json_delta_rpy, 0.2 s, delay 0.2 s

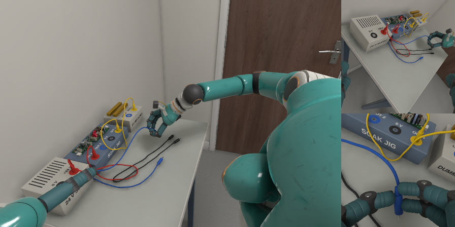R 502 -321 79, 71 11 -70, 40 -87 28, 4, tips 0 -12 129, 12 8 131, -12 11 130. L 460 172 279, 32 -74 -59, -65 -63 43, 126, tips 0 75 145, 12 -74 147, -12 -74 147. Base. Camera 202 327 574, 27 -82 -51, -96 -29 -3

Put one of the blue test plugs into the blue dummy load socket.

{"right": {"position": {"x": 32.8, "y": -24.0, "z": 13.1}, "rotation": {"roll": 6.7, "pitch": -10.5, "yaw": -8.5}, "grip": 0.00, "thumb": {"thumb_x": 0.0, "thumb_y": 2.5, "thumb_z": -1.4}, "index": {"index_x": 0.0, "index_y": -1.1, "index_z": -0.4}, "middle": {"middle_x": 0.0, "middle_y": -1.2, "middle_z": -0.5}}}
